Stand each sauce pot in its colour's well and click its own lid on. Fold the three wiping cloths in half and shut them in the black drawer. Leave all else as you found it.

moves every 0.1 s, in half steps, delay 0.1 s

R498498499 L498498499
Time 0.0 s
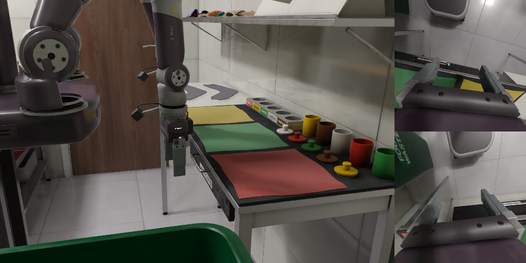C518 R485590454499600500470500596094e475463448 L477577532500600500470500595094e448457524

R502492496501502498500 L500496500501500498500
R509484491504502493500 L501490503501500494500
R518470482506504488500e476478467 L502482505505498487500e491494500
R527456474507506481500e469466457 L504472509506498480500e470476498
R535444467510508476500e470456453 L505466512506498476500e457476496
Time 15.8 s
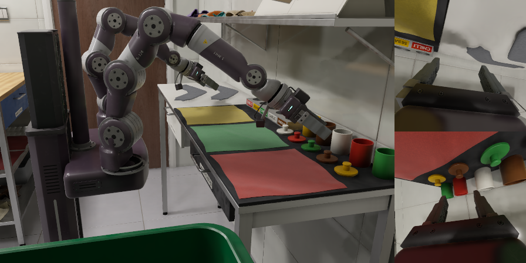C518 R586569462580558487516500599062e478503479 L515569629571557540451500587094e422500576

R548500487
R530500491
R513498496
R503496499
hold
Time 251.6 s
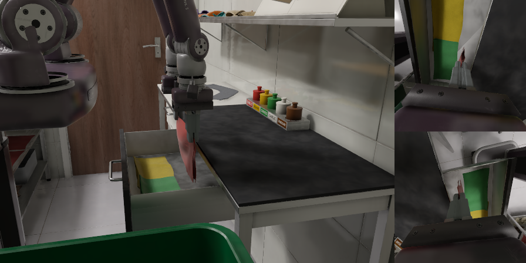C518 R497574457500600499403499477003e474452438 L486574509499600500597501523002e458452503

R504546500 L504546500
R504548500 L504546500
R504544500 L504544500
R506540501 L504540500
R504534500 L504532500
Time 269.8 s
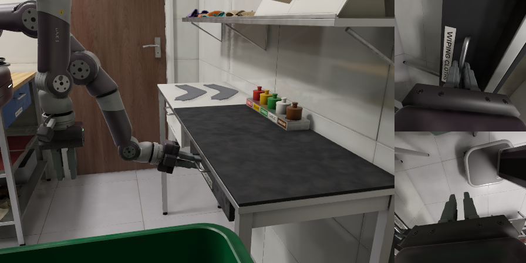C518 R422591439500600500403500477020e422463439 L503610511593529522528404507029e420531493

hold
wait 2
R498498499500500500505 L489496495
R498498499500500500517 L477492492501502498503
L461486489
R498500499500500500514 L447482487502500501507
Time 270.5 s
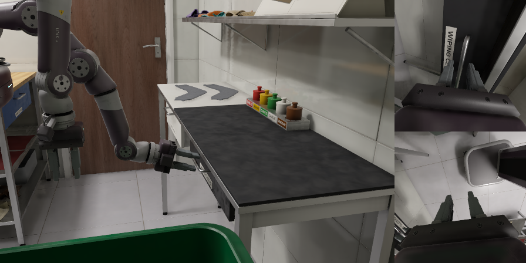C518 R422591439500600500403500477037e421463439 L500609510593529521528404507033e419529493

L438476486501500503500
R499498497500500500514 L433474483498500505518
L431472483497500512500
R498498499501500498514 L433470483497500516517
L434470486496502518500
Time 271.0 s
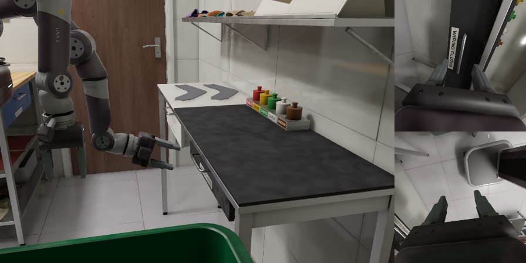C518 R422591439500600500403500477077e422463439 L482603506591536521535407508071e418517492

R498498499500500500511 L432470485496502520514
L436472487496500518500
R498498499500500500505 L444474488497500516505
L460480491497500512500
L474488495
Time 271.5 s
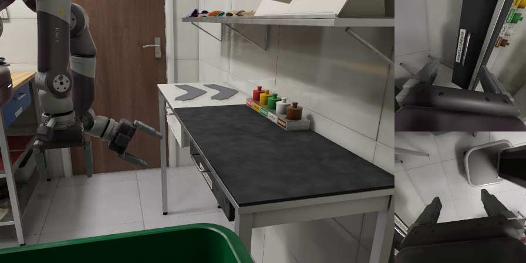C518 R421591439500600500403500477094e421463439 L466596503584551519550414510094e415499491

L488494497498500504500
hold
hold
L498498499
hold
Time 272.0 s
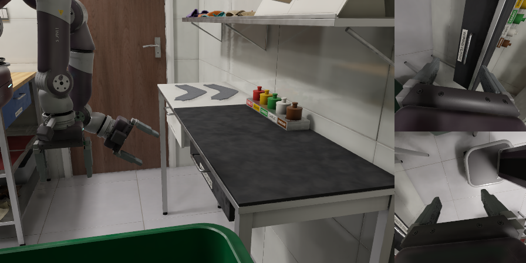C518 R422591439500600500403500477094e421463439 L464595503583553518552415511094e414496491

hold
L498498499
hold
hold
hold
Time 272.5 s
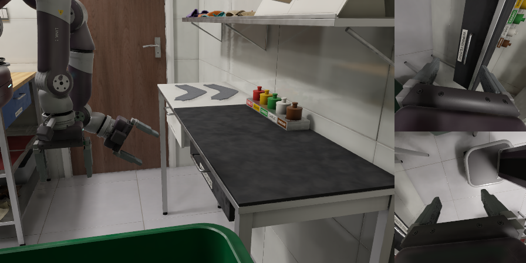C518 R421591439500600500403500477094e421463439 L464595503583553518552415511094e414496491

done
